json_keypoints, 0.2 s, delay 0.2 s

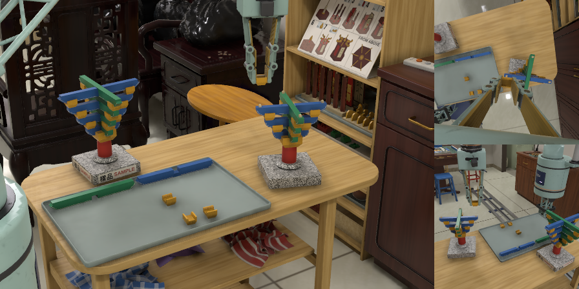R 893 408 318, 0 0 -100, 93 -36 0, 27. Base. Camera -79 -1015 923, 46 78 -43, 86 -51 -1
{"arm": {"points": [893.2, 407.6, 438.1, 871.0, 416.1, 318.1, 915.2, 399.1, 318.1]}, "base": [0.0, 0.0, 0.000]}

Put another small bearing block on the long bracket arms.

{"arm": {"points": [893.8, 406.8, 411.8, 884.2, 410.5, 291.8, 903.1, 403.3, 291.8]}}
